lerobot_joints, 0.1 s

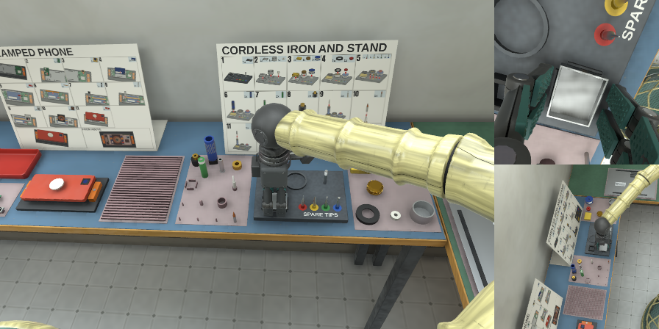R joints 112 25 69 111 -75 -73 -37, 642 36 41, 0 1 -100, -89 -45 0, 59. Torso joints 489. Camera 181 -227 755, 54 39 -74, 52 -85 -7
{"j1.pos": 111.7, "j2.pos": 25.3, "j3.pos": 68.9, "j4.pos": 110.8, "j5.pos": -74.7, "j6.pos": -72.7, "j7.pos": -37.4, "grip.pos": 53, "t1.pos": 489.3}

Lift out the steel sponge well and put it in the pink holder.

{"j1.pos": 111.7, "j2.pos": 25.3, "j3.pos": 68.9, "j4.pos": 110.8, "j5.pos": -74.7, "j6.pos": -72.6, "j7.pos": -37.2, "grip.pos": 53, "t1.pos": 489.1}
